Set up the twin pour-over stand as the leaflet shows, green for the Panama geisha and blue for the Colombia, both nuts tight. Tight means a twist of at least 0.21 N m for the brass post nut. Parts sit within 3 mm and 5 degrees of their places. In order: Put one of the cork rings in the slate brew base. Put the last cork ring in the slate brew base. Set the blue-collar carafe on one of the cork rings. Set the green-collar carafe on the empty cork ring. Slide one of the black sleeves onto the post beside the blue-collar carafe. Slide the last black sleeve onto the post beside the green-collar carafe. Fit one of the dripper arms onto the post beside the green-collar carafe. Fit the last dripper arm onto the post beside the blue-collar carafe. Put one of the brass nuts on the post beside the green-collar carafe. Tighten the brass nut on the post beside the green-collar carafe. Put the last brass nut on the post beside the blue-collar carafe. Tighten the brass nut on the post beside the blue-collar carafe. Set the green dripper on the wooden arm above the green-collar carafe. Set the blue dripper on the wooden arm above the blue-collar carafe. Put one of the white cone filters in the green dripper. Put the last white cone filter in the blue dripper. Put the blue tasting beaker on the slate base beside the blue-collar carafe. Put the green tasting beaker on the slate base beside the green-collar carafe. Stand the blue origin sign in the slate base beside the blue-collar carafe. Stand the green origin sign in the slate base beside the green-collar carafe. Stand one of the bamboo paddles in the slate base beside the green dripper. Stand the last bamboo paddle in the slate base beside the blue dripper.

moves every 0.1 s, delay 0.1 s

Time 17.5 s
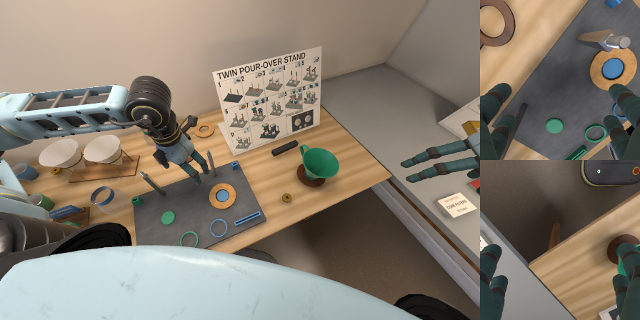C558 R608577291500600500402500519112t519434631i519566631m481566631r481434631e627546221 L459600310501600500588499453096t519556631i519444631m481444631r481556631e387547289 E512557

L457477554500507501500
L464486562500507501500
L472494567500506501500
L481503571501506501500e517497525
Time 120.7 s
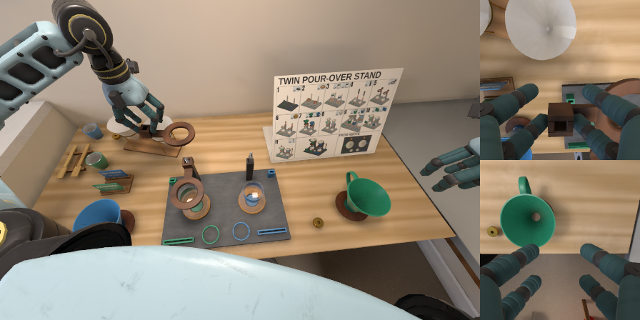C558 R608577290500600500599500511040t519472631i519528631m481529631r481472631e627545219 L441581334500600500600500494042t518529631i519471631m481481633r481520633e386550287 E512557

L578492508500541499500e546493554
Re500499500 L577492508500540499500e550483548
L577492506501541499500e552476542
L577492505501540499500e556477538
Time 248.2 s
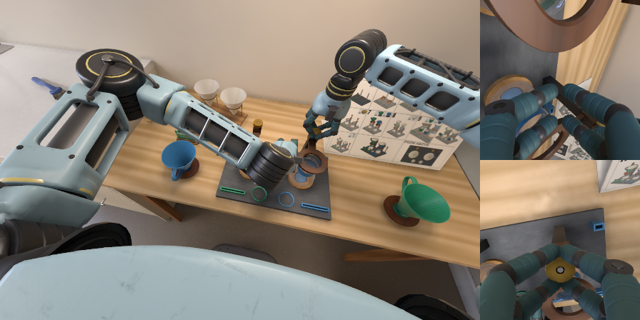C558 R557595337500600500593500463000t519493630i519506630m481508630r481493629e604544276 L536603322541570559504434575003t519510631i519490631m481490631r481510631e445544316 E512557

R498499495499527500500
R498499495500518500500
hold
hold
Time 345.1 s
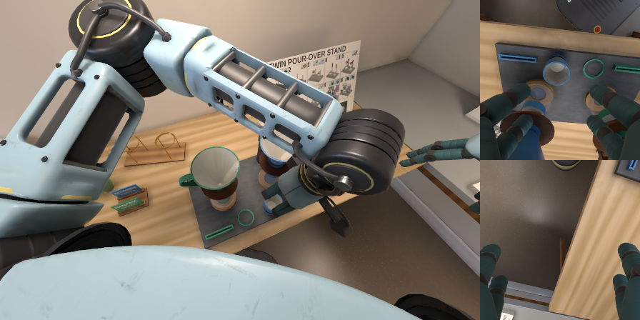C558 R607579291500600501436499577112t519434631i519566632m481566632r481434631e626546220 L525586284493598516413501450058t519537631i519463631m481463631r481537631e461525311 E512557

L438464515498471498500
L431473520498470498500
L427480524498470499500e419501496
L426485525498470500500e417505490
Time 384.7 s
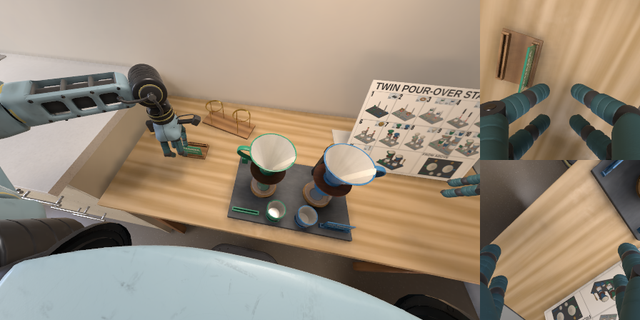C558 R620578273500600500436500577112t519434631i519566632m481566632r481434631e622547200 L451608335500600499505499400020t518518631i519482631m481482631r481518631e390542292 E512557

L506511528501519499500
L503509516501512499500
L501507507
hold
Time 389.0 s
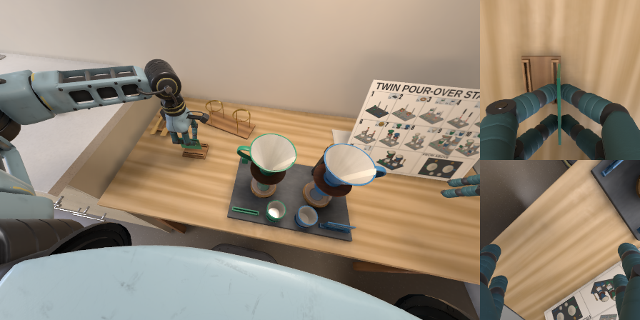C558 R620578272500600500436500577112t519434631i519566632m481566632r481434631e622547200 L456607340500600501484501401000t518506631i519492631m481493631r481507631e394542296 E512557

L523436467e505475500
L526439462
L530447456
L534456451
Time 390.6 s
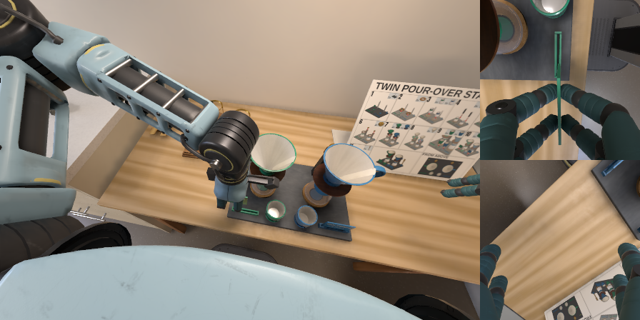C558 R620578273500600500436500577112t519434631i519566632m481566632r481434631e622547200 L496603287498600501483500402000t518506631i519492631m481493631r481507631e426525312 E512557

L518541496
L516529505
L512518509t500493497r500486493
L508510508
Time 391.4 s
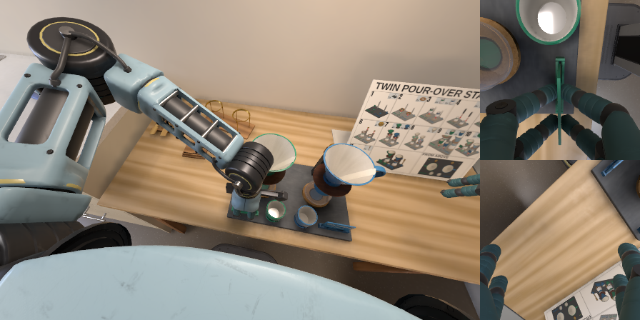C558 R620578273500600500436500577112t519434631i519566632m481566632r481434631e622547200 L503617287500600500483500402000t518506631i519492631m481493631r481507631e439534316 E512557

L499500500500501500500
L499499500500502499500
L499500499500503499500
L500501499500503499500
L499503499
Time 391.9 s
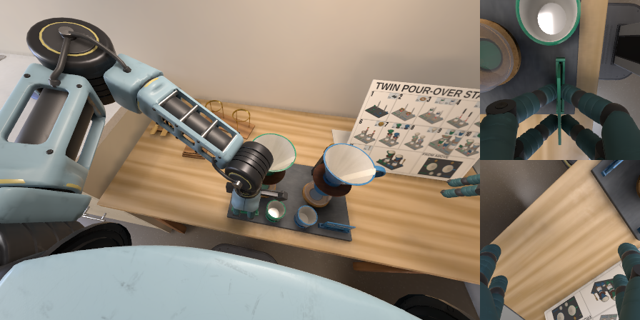C558 R620578273500600500436500577112t519434631i519566632m481566632r481434631e622547200 L504617288500600500481500402000t518506631i519492631m481493631r481507631e438534316 E512557

L499505499
L499506499
L499507499
L499507499
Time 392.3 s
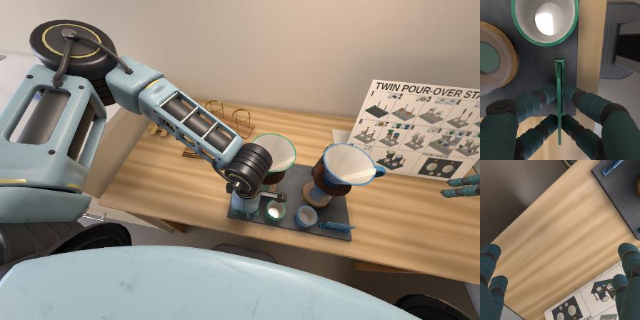C558 R620578273500600500436500577112t519434631i519566632m481566632r481434631e622547200 L504618287500600500479500402000t518506631i519492631m481493631r481507631e439535316 E512557

L499508500
L499507500
L499507500
L499505499
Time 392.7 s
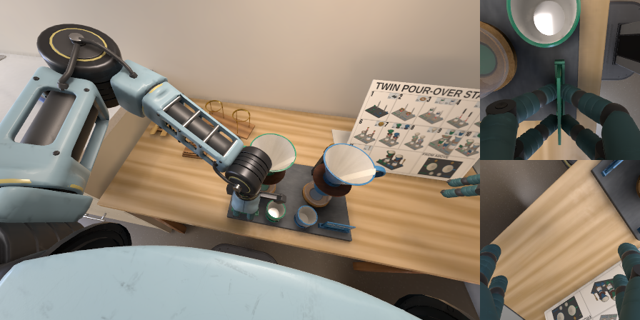C558 R620578273500600500436500577112t519434631i519566632m481566632r481434631e622547200 L504621288500600500479500402000t518506631i519492631m481493631r481507631e439536316 E512557

hold
hold
hold
Lt500495498i500509496m500510496r500490495
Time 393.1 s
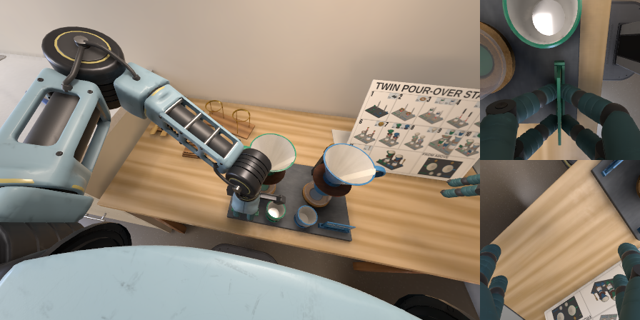C558 R620578273500600500436500577112t519434631i519566632m481566632r481434631e622547200 L504622287500600500479500402000t518506631i519492631m481493631r481507631e440537317 E512557

Lt500499500i500503499m500503499r500497499
Lt500501500i500499500m500499500r500501500
Lt500503500i500496500m500497500r500503500
Lt500506500i500494500m500494500r500506500
Lt500512500i500489500m500489500r500511500
Lt500509500i500493500m500491500r500509500
Li500496500m500495500
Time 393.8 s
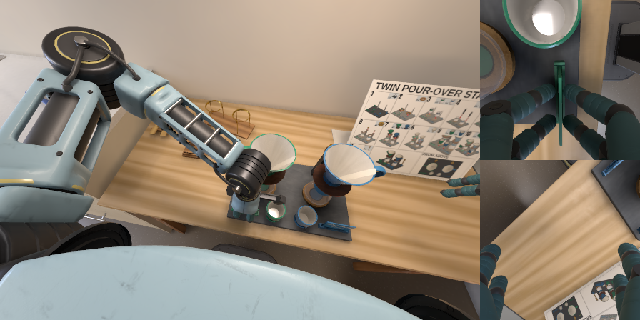C558 R620578273500600500436500577112t519434631i519566632m481566632r481434631e622547200 L504622287500600500479500402011t518513631i519486631m481487631r481513631e440537317 E512557

Lt500501500r500502500
hold
hold
L499498499
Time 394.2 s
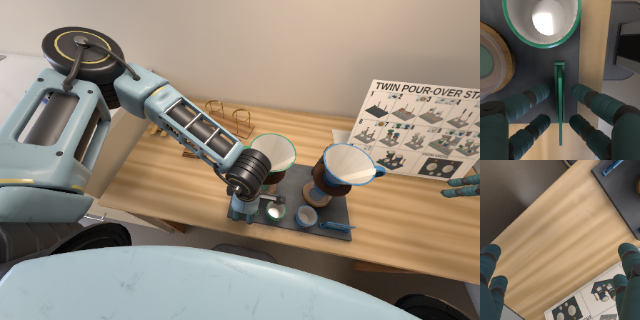C558 R620578273500600500436500577112t519434631i519566632m481566632r481434631e622547200 L504622287500600500479500402020t518518631i519482631m481482632r481518631e440537317 E512557

L499496499
L498491497
L496485495
L492479489
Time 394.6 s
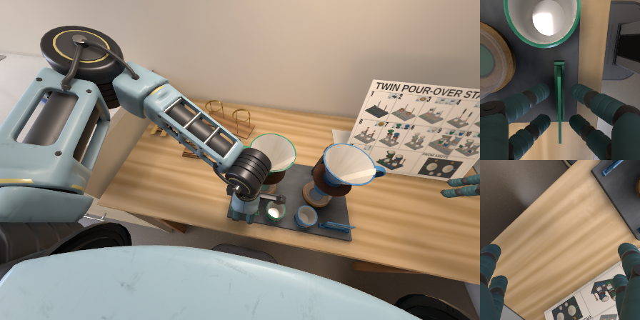C558 R620578273500600500436500577112t519434631i519566632m481566632r481434631e622547200 L504621287500600500479500402020t518518631i519482631m481482632r481518631e439536316 E512557

L489476484
L488479483e494485496
L489485485
L493491490
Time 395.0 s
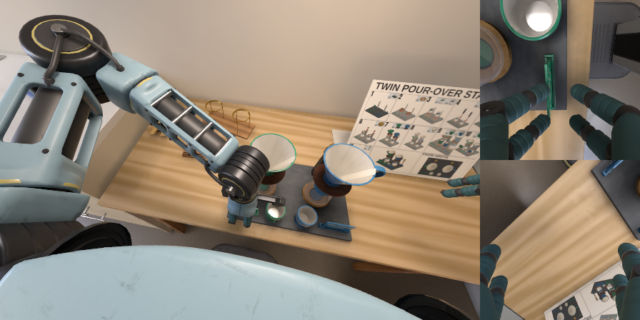C558 R620578273500600500436500577112t519434631i519566632m481566632r481434631e622547200 L501615283501600500479500402020t518518631i519482631m481482632r481518631e437532316 E512557

hold
hold
hold
L499499499t500501500i500499500m500499500r500501500
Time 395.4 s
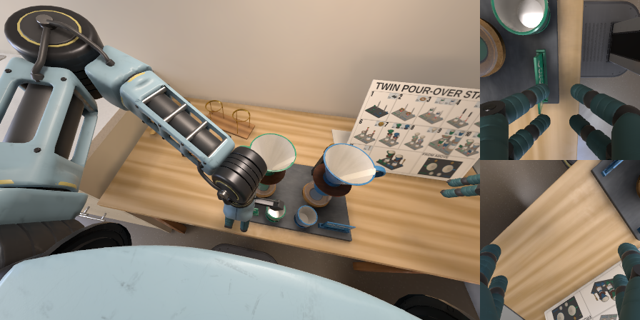C558 R620578273500600500436500577112t519434631i519566632m481566632r481434631e622547200 L500612281500600500479500402020t518518631i519482631m481482632r481518631e436530315 E512557

L499495499500499500500t500505500i500495500m500495500r500505500
L499488499501497500500
L499475499502493500500
L498461500502489500500
L497447502503485499500
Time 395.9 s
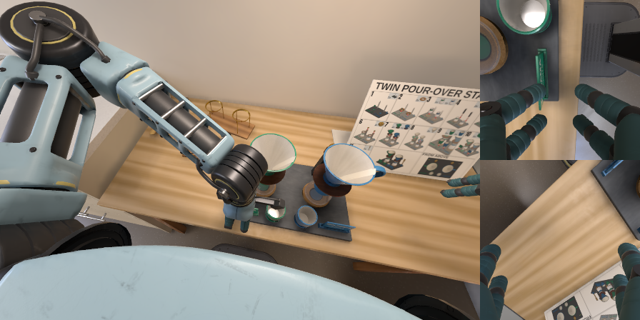C558 R620578273500600500436500577112t519434631i519566632m481566632r481434631e622547200 L500608281500600501483501401029t518523631i519477631m481477632r481523631e435527314 E512557

L494437504504482499500
L488434511504481499500
L481436519504480499500e460475479
L471446530504479498500
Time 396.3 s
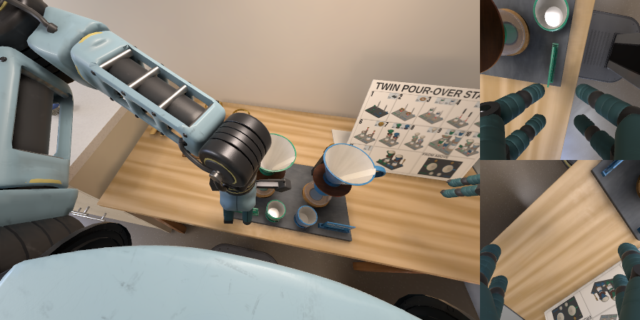C558 R620578273500600500436500577112t519434631i519566632m481566632r481434631e622547200 L499592283501600505499505400030t518523631i519477631m481477632r481523631e430521311 E512557

L463457539504479498500
L456471547504479498500
L451483553504479498500
L449491556505479498500
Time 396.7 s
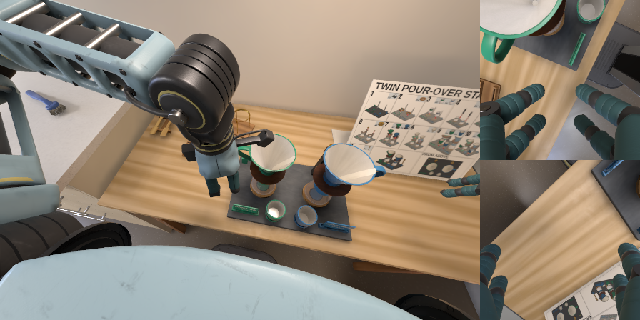C558 R620578273500600500436500577112t519434631i519566632m481566632r481434631e622547200 L489577294503600509521508403030t518523631i519477631m481477632r481523631e413519303 E512557

L447497557505479498500
L447499557505478498500e458524472
L447500557505478497500e464523472
L447500558505478497500e469520473
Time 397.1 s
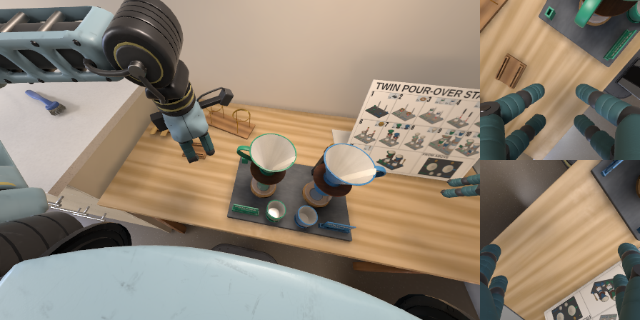C558 R620578273500600500436500577112t519434631i519566632m481566632r481434631e622547200 L474575311503599514542511410030t518523631i519477631m481477632r481523631e396527295 E512557

L447501558505479497500
L446502558505479496500
L447504557505479496500
L447509557505479496500
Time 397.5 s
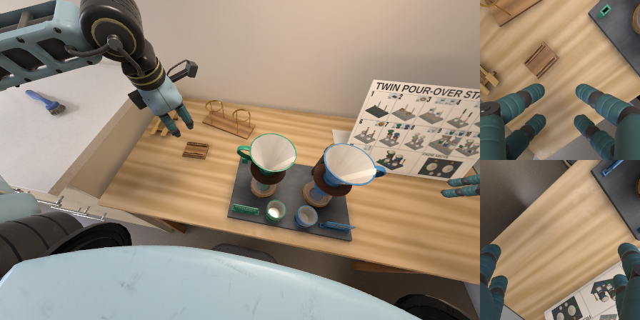C558 R620578273500600500436500577112t519434631i519566632m481566632r481434631e622547200 L456575331504598519564512424030t518523631i519477631m481477632r481523631e386535286 E512557

L448516555505479496500
L450525553505479495500
L453533550505479495500
L456542547505479495500
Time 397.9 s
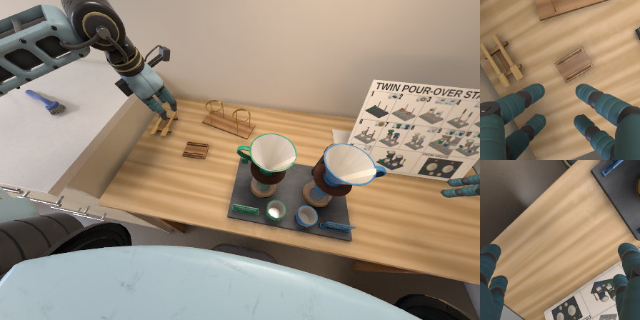C558 R620578273500600500436500577112t519434631i519566632m481566632r481434631e622547200 L443579347505597523578511438030t518523631i519477631m481477632r481523631e384538283 E512557

L459549543505480495500
L462555540505480494500
L465558537505480494500
L467560534505480494500e503510506
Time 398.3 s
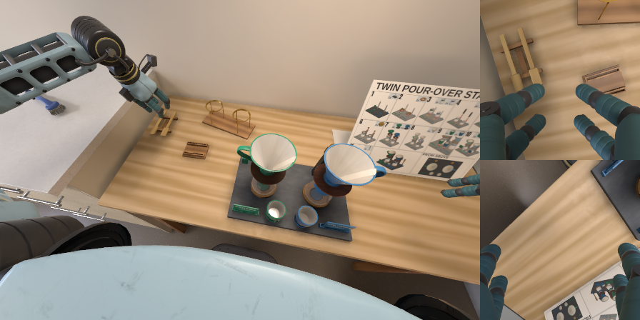C558 R620578273500600500436500577112t519434631i519566632m481566632r481434631e622547200 L431592361505596528590508457030t518523631i519477631m481477632r481523631e383542283 E512557

L469559531505481494500e505508509
L474554526504484494500
L479546520504487495500
L485535512503491497500
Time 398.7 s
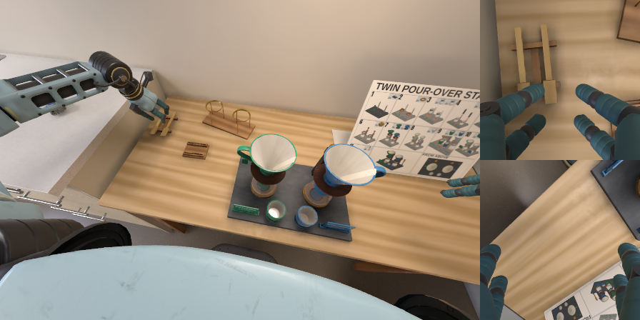C558 R620578273500600500436500577112t519434631i519566632m481566632r481434631e622547200 L420612372506594533598502478030t518523631i519477631m481477632r481523631e385546286 E512557

L491523507
L495513502
hold
hold
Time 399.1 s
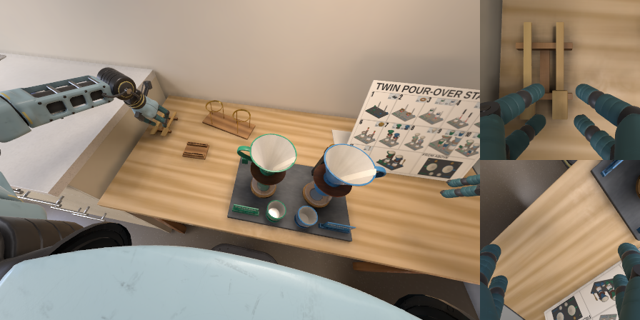C558 R620579272500600500436500577112t519434631i519566632m481566632r481434631e622547200 L418619375506594535599500484030t518523631i519477631m481477632r481523631e386547287 E512557

hold
hold
L500506499
L500511499
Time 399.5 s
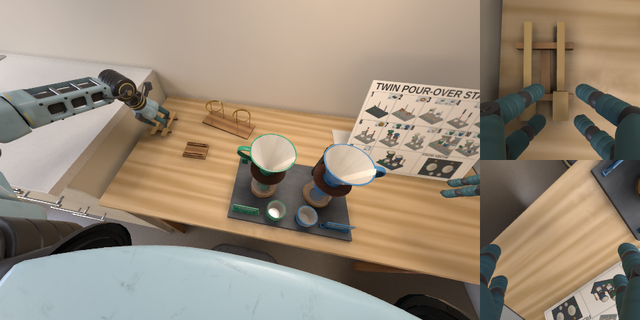C558 R620579273500600500436500577112t519434631i519566632m481566632r481434631e622547200 L417620375506593535599500484030t518523631i519477631m481477632r481523631e386547288 E512557

L500520500
L501525500
L501526500
L500523499
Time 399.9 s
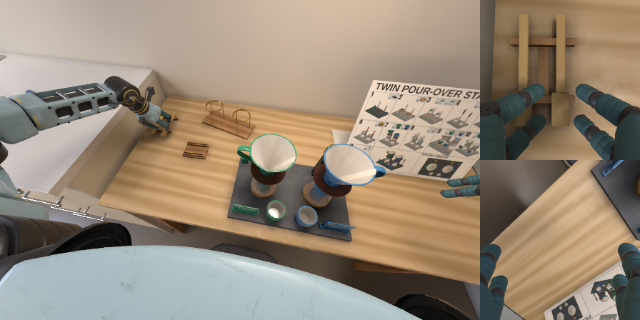C558 R620579273500600500436500577112t519434631i519566632m481566632r481434631e622547200 L418626375505593535599500484030t518523631i519477631m481477632r481523631e387548289 E512557

L500517499
L500512499
hold
hold
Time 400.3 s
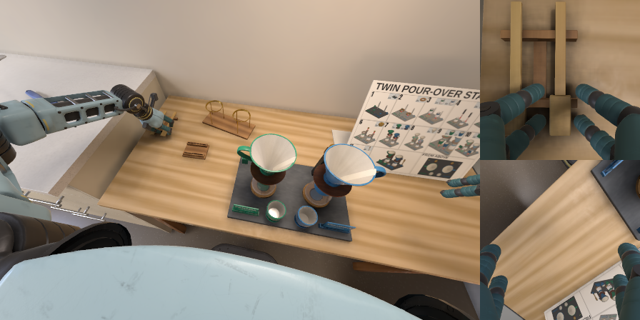C558 R620579273500600500436500577112t519434631i519566632m481566632r481434631e622547200 L418632375505593535599500484030t518523631i519477631m481477632r481523631e388550290 E512557

L499500499500499500500
hold
hold
hold
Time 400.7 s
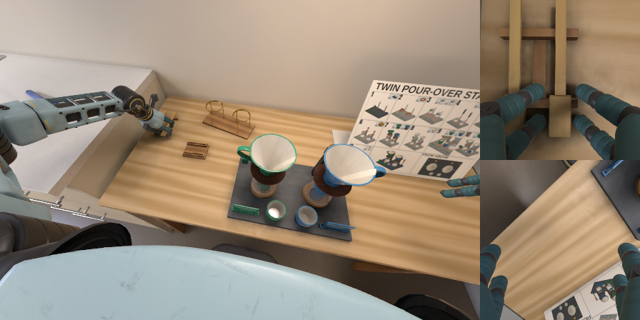C558 R620579273500600500436500577112t519434631i519566632m481566632r481434631e622547200 L418632375505593535599500485030t518523631i519477631m481477632r481523631e388550291 E512557

Lm500502500r500498500
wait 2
Lm500502500r500498500
Lm500502500r500498500
L500500499m500502500r500498500
Lm500502500r500498500
Lm500502500r500498500
Lm500503500r500498500
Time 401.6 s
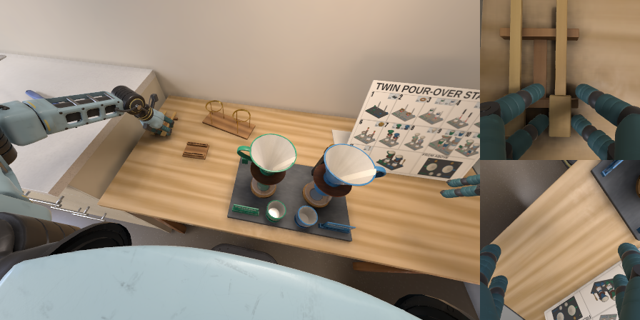C558 R620579273500600500436500577112t519434631i519566632m481566632r481434631e622547200 L418632375505593535599500485030t518523631i519477631m481481632r481520631e388550291 E512557

Lr500497499
Lm500503499
Lm500503499r500497499
hold
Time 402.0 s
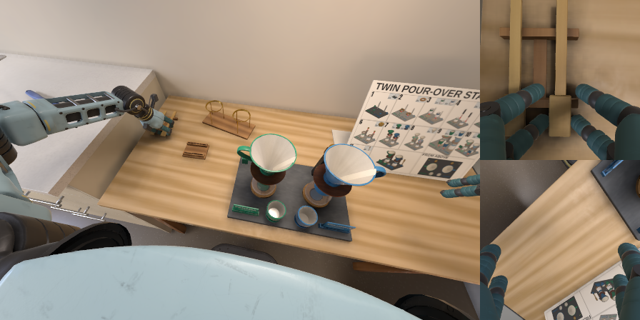C558 R620579273500600500436500577112t519434631i519566632m481566632r481434631e622547200 L418632375505593535599500485030t518523631i519477631m481481632r481519631e388550291 E512557

hold
L500495500m500503499
L500489500
L501477503
L501465507
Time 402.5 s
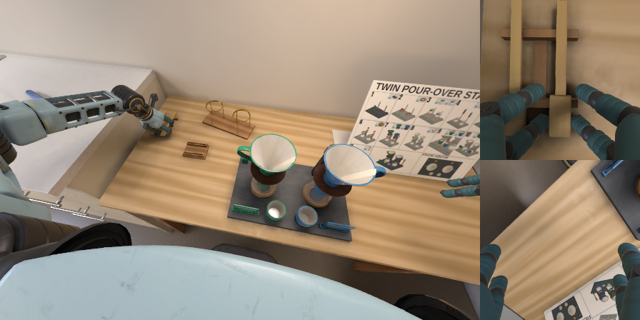C558 R620579273500600500436500577112t519434631i519566632m481566632r481434631e622547200 L418631375505593535599500485030t518523631i519477631m481482632r481519631e388550290 E512557

L502452513
Re499500501 L503442520e506484507
L505438527e513481515
L506437532
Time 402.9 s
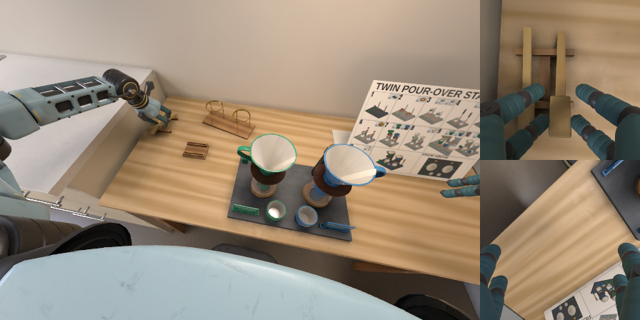C558 R620578273500600500436500577112t519434631i519566632m481566632r481434631e622547200 L418619379505593536599500485030t518523631i519477631m481482631r481519631e388547290 E512557

L507439535
L506445535
L505457528
L504469521501500500500
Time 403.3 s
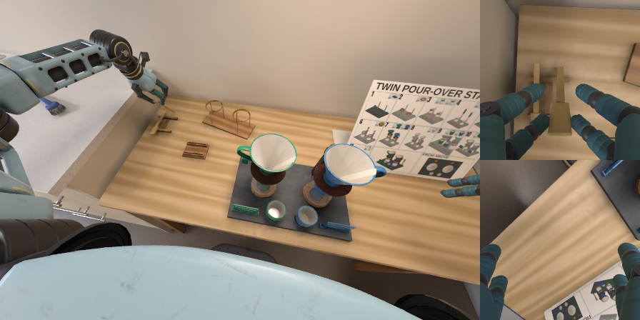C558 R620578273500600500436500577112t519434631i519566632m481566632r481434631e622547199 L420598391505594535599500485030t518523631i519477631m481482631r481519631e396540299 E512557

L502482512
L501491505
hold
hold
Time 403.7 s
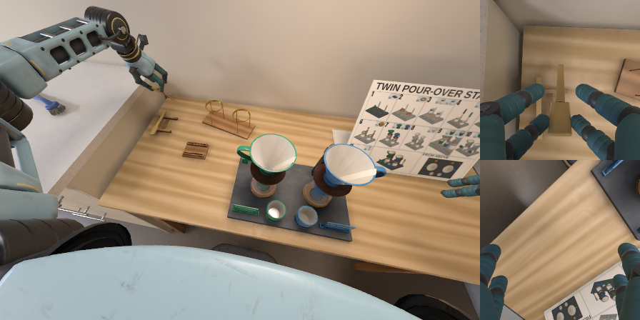C558 R620578272500600500436500577112t519434631i519566632m481566632r481434631e622547199 L421592395506593535599500485030t518523631i519477631m481482631r481519631e399539301 E512557

hold
L503497497500500500500
L507494494499500500500
L517488488497500501500
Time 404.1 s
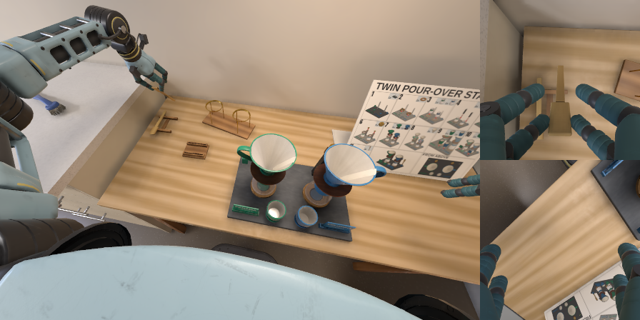C558 R620578272500600500436500577112t519434631i519566632m481566632r481434631e622547199 L421592395505593536599500485030t518523631i519477631m481482631r481519631e399539301 E512557

L527482481494500501500
L539476473492501502500
L548473467490501502500
L555473463489501502500
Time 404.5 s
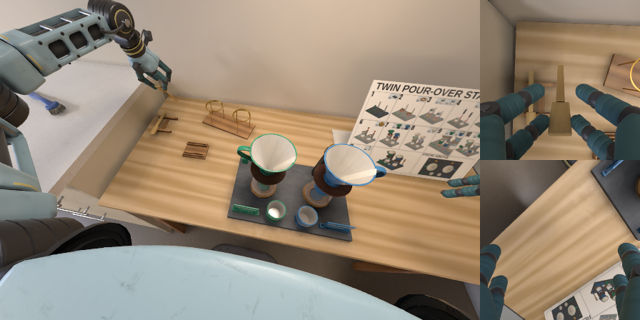C558 R620578272500600500436500577112t519434631i519566632m481566632r481434631e622547199 L430587389504595530599500485030t518523631i519477631m481482631r481519631e400536301 E512557

L559476461488500502500e518481508
L561480459488500502500
L562485458488500502500
L563490457488501502500
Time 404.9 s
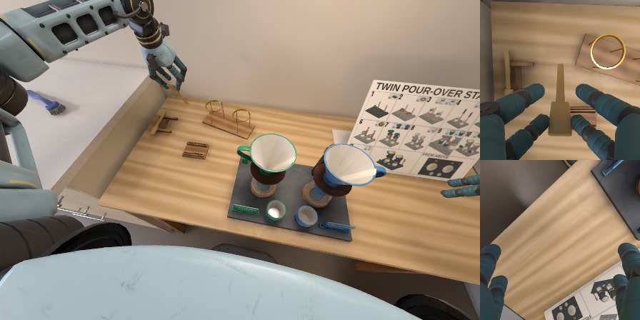C558 R620578272500600500436500577112t519434631i519566632m481566632r481434631e622547199 L445580379503598521599501484030t518523631i519477631m481482631r481519631e403532303 E512557

L564494457487501502500
L564498456487501502500
L564501456487501502500
L564503456488501501500e538493514
